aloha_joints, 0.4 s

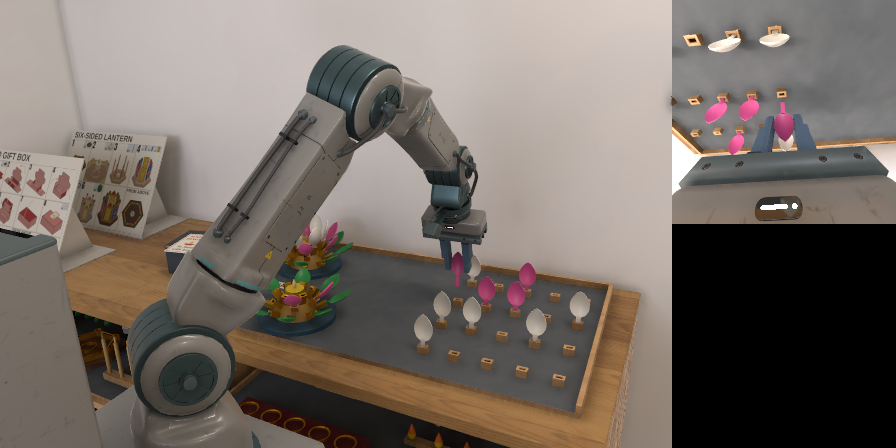R joints 36 37 31 93 -22 39 0, 654 -137 99, 29 1 -96, -3 100 0, 27. Torso joints 463. Base. Camera -364 -496 568, 80 50 -33, 51 -86 -5
[0.631, 0.647, 0.538, 1.616, -0.377, 0.688, -0.004, 0.24, 0.463, 0.000, 0.000, 0.000]

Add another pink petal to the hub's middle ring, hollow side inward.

[0.498, 0.616, 0.481, 1.617, -0.350, 0.833, 0.183, 0.21, 0.463, 0.000, 0.000, 0.000]
